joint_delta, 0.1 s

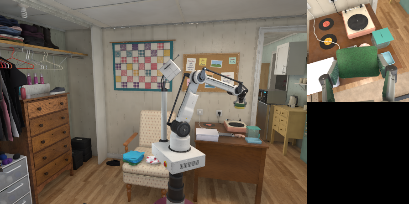R joints 3 20 107 35 62 -58, 801 84 1187, 49 48 -72, 71 -71 1, 85. Torso joints 295. Base. Camera -746 -1218 1528, 39 90 -17, 92 -40 0

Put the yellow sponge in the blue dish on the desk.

R509576532474531491499 B500500500
